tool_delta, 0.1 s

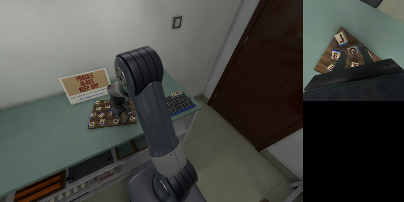R -176 615 445, 0 100 0, -44 0 -90, 46. Base. Head -26 47. Camera 1522, 0 73 69, 100 0 0

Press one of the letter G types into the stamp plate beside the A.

R501500514 B500500500 E501500
